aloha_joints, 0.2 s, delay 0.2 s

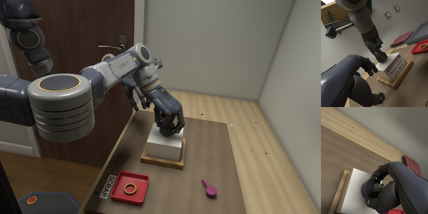R joints 10 90 -89 74 53 -93 93, 591 -39 132, 0 0 -100, 88 -48 0, 40, tips 15 20 124, 24 75 125, 6 74 125, -10 43 56, -22 42 51. L joints 36 18 -30 109 62 -71 -43, 503 96 125, 38 -43 -82, -53 62 -57, 51, tips 14 -14 124, 24 -79 125, 6 -79 125, -10 -40 66, -21 -39 59. Torso joints 515. Base. Camera 500 -583 514, 10 86 -49, 99 -7 8
[0.632, 0.319, -0.526, 1.899, 1.077, -1.233, -0.745, 0.53, 0.014, -0.014, 0.124, 0.024, -0.079, 0.125, 0.006, -0.079, 0.125, -0.010, -0.040, 0.066, -0.021, -0.039, 0.059, 0.167, 1.570, -1.554, 1.299, 0.919, -1.618, 1.618, 0.41, 0.015, 0.020, 0.124, 0.024, 0.075, 0.125, 0.006, 0.074, 0.125, -0.010, 0.043, 0.056, -0.022, 0.042, 0.051, 0.515, 0.000, 0.000, 0.000]

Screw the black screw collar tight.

[0.631, 0.320, -0.526, 1.901, 1.077, -1.233, -0.742, 0.53, 0.015, -0.013, 0.125, 0.024, -0.079, 0.126, 0.005, -0.079, 0.126, -0.010, -0.041, 0.066, -0.021, -0.039, 0.059, -0.131, 1.559, -1.520, 0.805, 0.978, -1.958, 2.097, 0.26, 0.018, 0.052, 0.114, 0.022, 0.059, 0.122, 0.005, 0.060, 0.121, -0.010, 0.043, 0.055, -0.021, 0.041, 0.051, 0.515, 0.000, 0.000, 0.000]
